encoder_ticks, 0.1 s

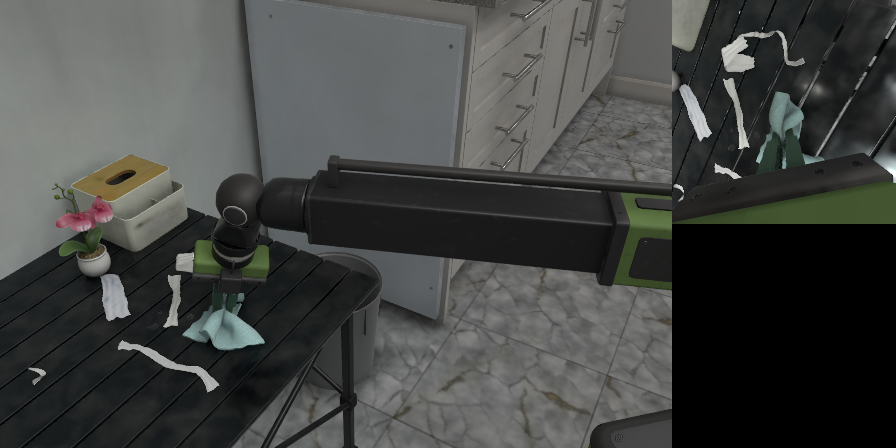R joints -66 347 -8 -73 73, 462 847 519, 24 21 -95, -7 -97 -23, 8. Torso joints 261. Camera -333 810 1208, 81 -16 -56, -21 -98 -2
1296,347,1957,1216,2876,8,261

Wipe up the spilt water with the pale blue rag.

1282,342,1952,1212,2892,5,261
